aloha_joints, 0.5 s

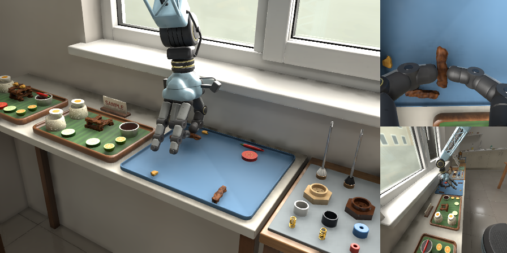R joints 32 60 21 85 -41 46 -164, 758 -282 844, -8 -15 -99, -99 11 6, 11, tips 0 -20 158, 30 116 164, 0 15 161, -30 114 166. Torso joints 586. Camera -68 -688 1336, 80 39 -45, 45 -89 2
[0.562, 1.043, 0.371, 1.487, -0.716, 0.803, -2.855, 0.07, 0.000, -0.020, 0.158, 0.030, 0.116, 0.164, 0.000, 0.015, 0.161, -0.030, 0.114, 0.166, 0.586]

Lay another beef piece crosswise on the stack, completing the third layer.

[0.432, 0.978, 0.384, 1.591, -0.701, 0.799, -2.704, 0.05, 0.000, -0.019, 0.158, 0.030, 0.119, 0.162, 0.000, 0.012, 0.160, -0.030, 0.120, 0.161, 0.586]
